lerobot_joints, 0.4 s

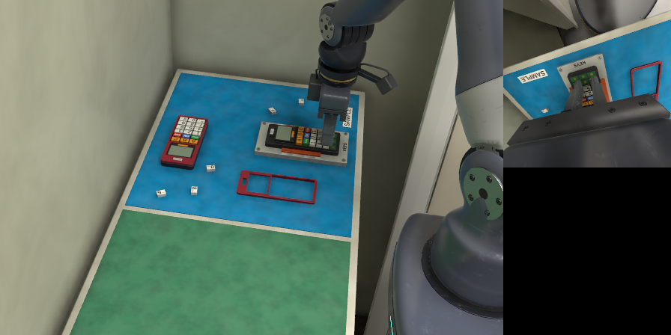R joints 53 37 106 1 37 -53, 286 -299 37, 1 0 -100, 1 100 0, 19. Torso joints 537. Base. Camera 318 643 772, 8 -74 -66, -99 -15 5
{"j1.pos": 53.0, "j2.pos": 37.5, "j3.pos": 105.8, "j4.pos": 0.7, "j5.pos": 36.5, "j6.pos": -52.9, "grip.pos": 17, "t1.pos": 536.9, "forward.pos": 0.0, "left.pos": 0.0, "turn_left.pos": 0.0}

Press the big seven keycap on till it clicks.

{"j1.pos": 48.1, "j2.pos": 35.7, "j3.pos": 105.5, "j4.pos": 0.1, "j5.pos": 38.2, "j6.pos": -48.5, "grip.pos": 24, "t1.pos": 536.4, "forward.pos": 0.0, "left.pos": -0.1, "turn_left.pos": 0.0}
